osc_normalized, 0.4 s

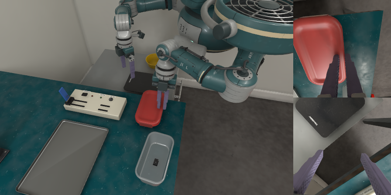R 348 -127 52, 0 0 -100, 0 100 0, 80. L 334 132 49, 12 12 -99, -71 71 0, 11. Camera 610 494 600, -33 -58 -74, -86 52 -2

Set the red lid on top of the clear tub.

[0.000, 0.000, 0.000, 0.000, 0.000, 0.000, -1.00, 0.153, 0.327, 0.351, -0.048, -0.111, -0.066, 0.79]
